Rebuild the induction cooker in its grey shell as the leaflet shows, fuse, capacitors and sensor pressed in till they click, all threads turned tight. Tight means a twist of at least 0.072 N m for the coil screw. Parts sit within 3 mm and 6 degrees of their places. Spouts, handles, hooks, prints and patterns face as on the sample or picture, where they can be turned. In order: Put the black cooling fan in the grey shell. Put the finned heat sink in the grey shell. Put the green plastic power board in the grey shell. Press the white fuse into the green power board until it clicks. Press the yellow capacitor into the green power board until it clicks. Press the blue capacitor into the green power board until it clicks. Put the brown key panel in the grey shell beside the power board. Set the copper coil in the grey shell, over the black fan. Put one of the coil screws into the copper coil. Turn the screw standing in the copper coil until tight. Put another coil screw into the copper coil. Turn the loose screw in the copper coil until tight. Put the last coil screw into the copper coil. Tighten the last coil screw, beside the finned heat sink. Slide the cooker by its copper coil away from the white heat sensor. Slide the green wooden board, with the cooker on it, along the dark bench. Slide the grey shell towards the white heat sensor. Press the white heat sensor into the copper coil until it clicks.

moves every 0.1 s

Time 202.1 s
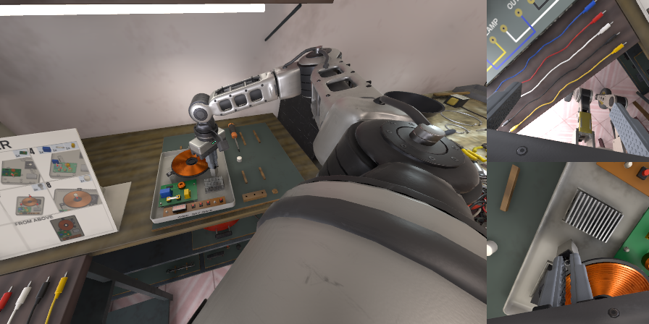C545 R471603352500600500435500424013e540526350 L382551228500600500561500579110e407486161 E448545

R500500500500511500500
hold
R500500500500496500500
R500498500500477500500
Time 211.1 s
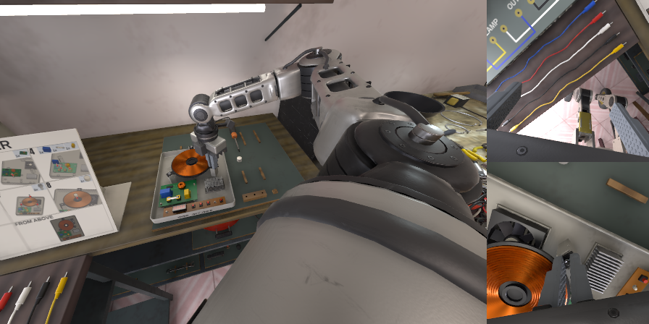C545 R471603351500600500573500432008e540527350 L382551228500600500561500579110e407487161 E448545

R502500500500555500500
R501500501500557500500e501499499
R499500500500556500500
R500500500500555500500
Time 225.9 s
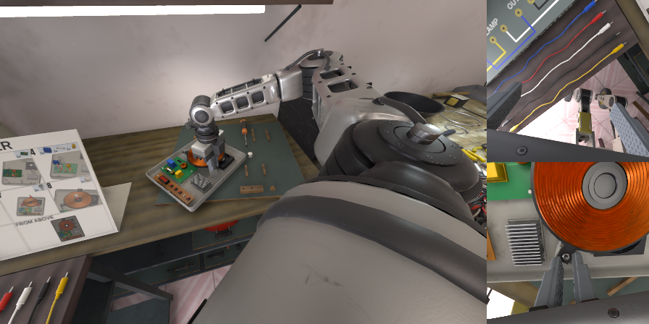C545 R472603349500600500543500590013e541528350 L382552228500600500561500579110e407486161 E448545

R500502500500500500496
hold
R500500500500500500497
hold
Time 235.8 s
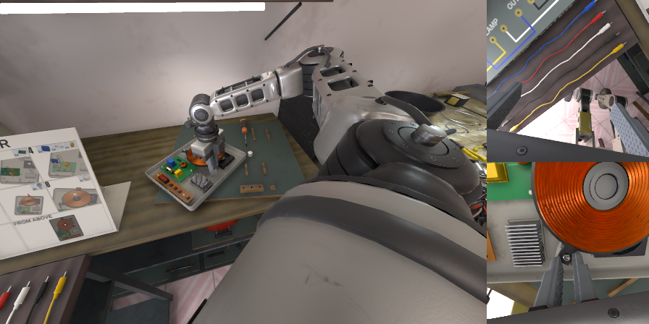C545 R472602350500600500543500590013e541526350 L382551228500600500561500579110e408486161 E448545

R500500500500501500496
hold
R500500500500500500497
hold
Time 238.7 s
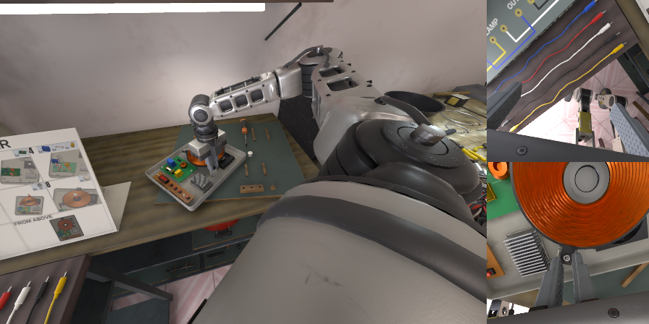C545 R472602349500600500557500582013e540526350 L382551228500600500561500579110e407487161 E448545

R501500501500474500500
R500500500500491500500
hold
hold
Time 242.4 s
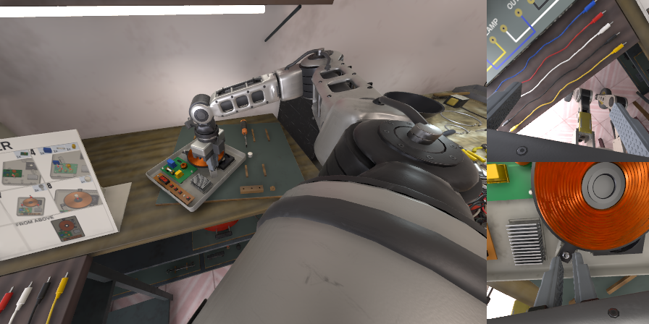C545 R472602350500600500543500590013e541527350 L382552228500600500561500579110e407487161 E448545

R495482505502510504500
R492487510504520506513e505494499
R490493514506526508500e503495499 Le500504499
R489498515508528508513
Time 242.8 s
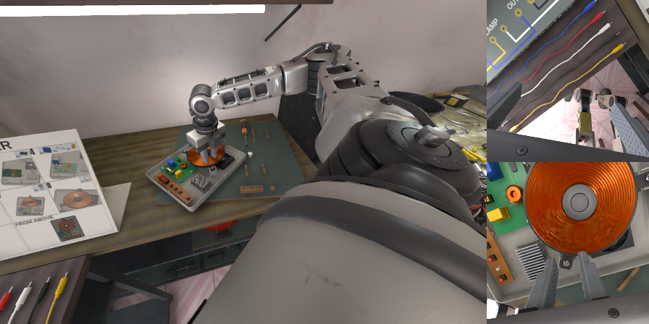C545 R468596354491599509569500572039e543524349 L382551228500600500561500579110e407486161 E448545

R489499516509529508500
R489499516510530507513
R491500517510530505500
R491500517511530504513
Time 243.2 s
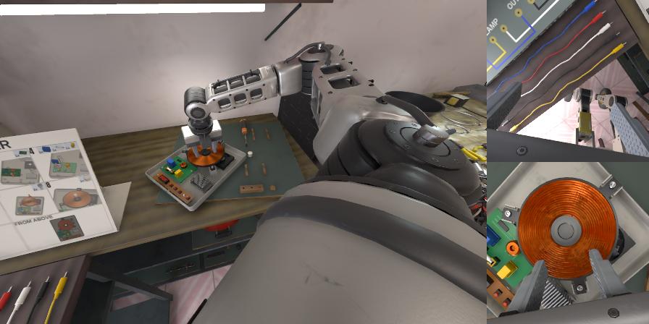C545 R464595362491596528594499534065e540525350 L382551228500600500561500579110e407487161 E448545

R492499516512530503500
R493499516512530502500e472497501
R493499516512530501500
R493498516512530500500
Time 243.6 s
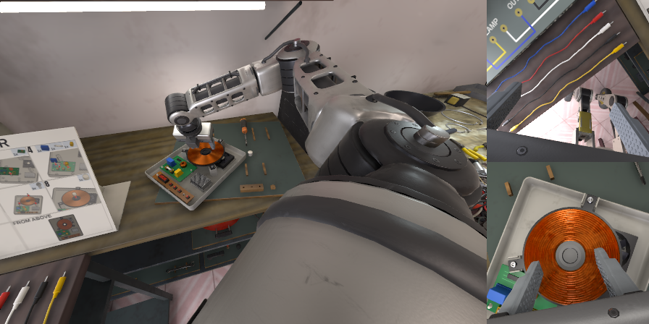C545 R461594369505588546599500489065e528523350 L382550228500600500561500579110e407486161 E448545

R494498515511530498500
R495498514511530497500
R496498513511530495500
R496499512510529494500
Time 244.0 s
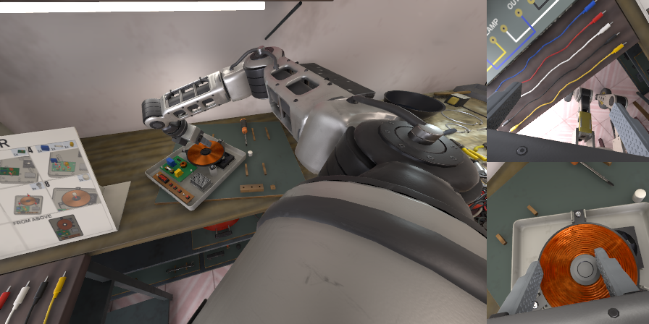C545 R458593375533579551584500446065e511526348 L382550228500600500561500579110e407486161 E448545

R496499510509525494500
R497499509507521494500
R498499506505516496500
R498499503503510498500
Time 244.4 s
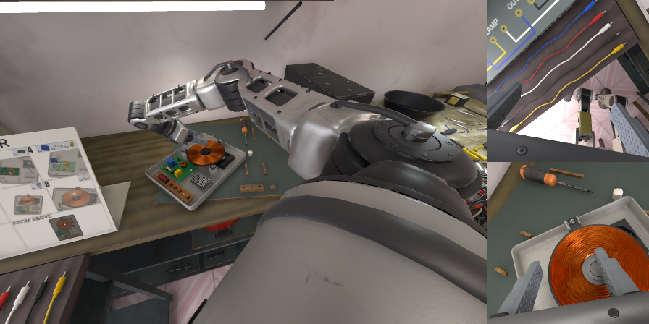C545 R457593378553571546565500424065e496530342 L382550228500600500561500579110e407486161 E448545

R499499502501504499500
hold
hold
R500510500
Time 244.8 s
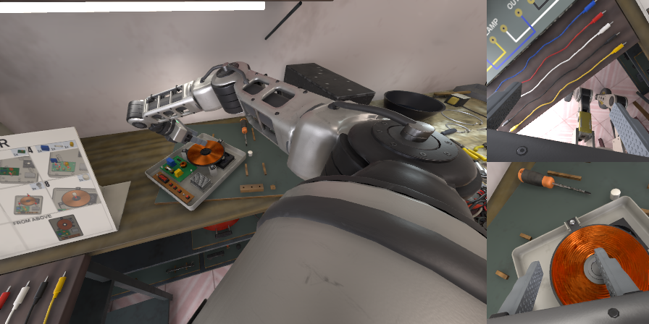C545 R457593379555571545563500423065e494531341 L382550228500600500561500579110e407486161 E448545

R500519500
R499520500
R499515500
R500508499e497501498
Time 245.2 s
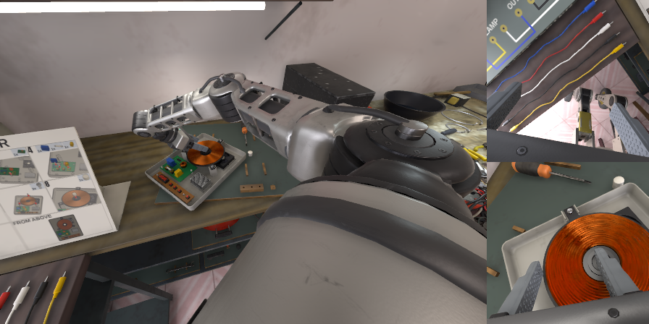C545 R457600379555571545563500423065e493536339 L382550228500600500561500579110e407487161 E448545

hold
hold
R500501500500500500492
hold
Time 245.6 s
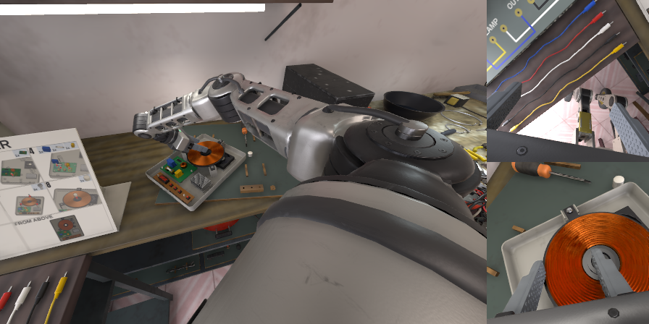C545 R457601378555570545563501423057e492536339 L382551228500600500561500579110e407487161 E448545

R500501500499500500492
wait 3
R500501500500499500500
R499501499500498500500
R498501499500496500500
R496501498500493500500
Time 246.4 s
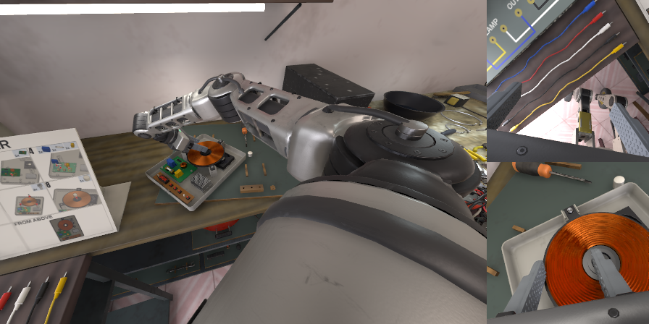C545 R457601378555571545564500423057e492536339 L382551228500600500561500579110e407487161 E448545

R495501497500489500500
R493501497499487500500
R492501498499486500500
R491501498499484500500
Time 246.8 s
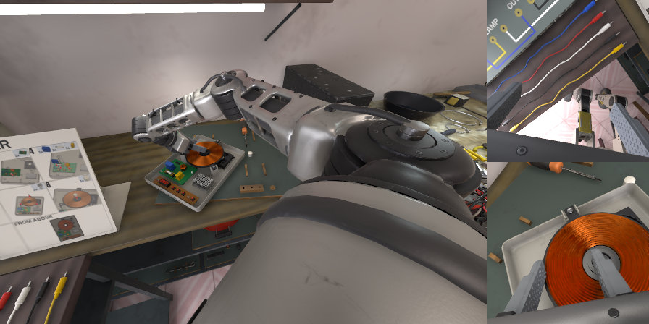C545 R454601377548570552573500432056e494535340 L382551228500600500561500579110e407487161 E448545

R491501498499484500500
R491501499499484500500
R490501499499483500500
R490501499499483500500
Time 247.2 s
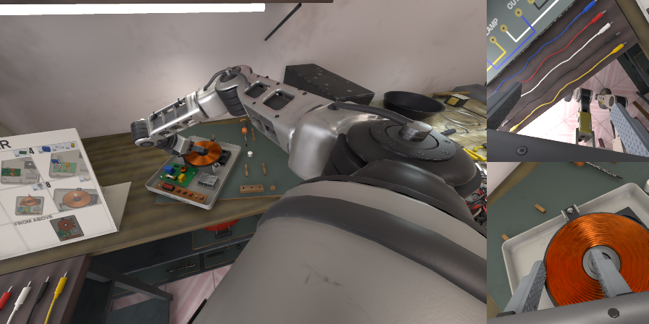C545 R451601377538570560584500446057e496533342 L382551228500600500561500579110e407487161 E448545

R491501500499483500500
R491501502500481500500
R491501504500480500500
R490501506500479500500
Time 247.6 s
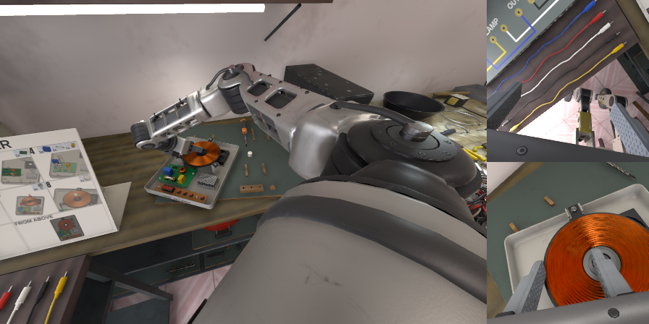C545 R449601376532571563589500455057e497532343 L382551228500600500561500579110e407487161 E448545

R489501507501477500500
R488502507501478501500
R488502508502480503500e513492506
R489503509502481505500
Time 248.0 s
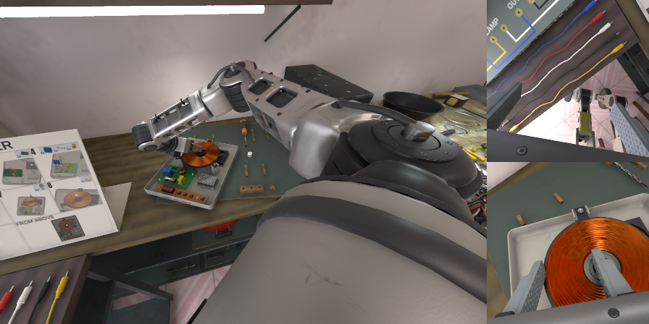C545 R448602376527571565594495467058e498532343 L382552228500600500561500579110e407487161 E448545

R489503509502482506500
R489503509503483505500
hold
hold
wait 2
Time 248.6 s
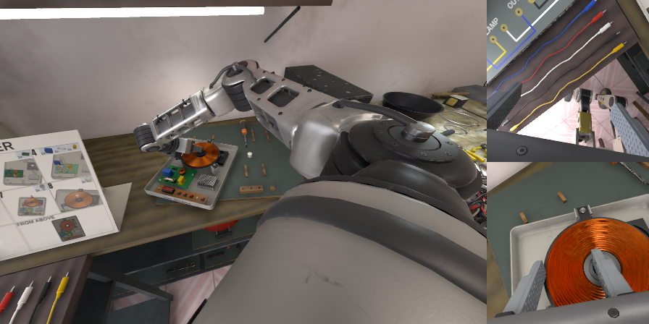C545 R448602376524571566595496470058e499531344 L382552228500600500561500579110e406487161 E448545

hold
hold
hold
hold
hold
hold
hold
R489504510
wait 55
R489502510
R489501510
R489499510502485505500
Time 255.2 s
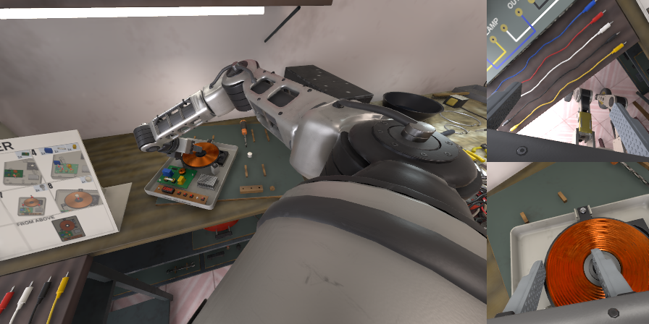C545 R448602376523571566596496471058e499531344 L382552228500600500561500579110e407487161 E448545

R489498510502484504500
R491498510503484504500
R494497512503485504500
R494498512503482504500
